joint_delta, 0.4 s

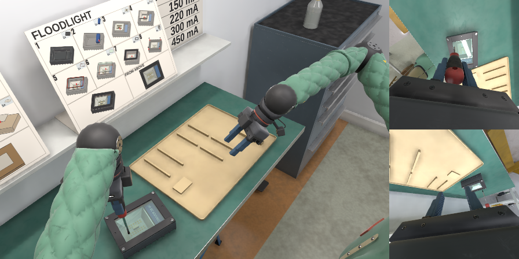R joints 100 43 -83 134 -98 61 37, 581 33 175, 33 57 -76, -87 50 0, 50. L joints 137 71 -118 118 111 -98 104, 604 417 220, 0 0 -100, 86 -52 0, 33. Torso joints 454. Camera 150 557 863, 56 -48 -68, -67 -75 -2

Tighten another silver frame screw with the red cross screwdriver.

R499500500500500500500500 L531539472511488487900468
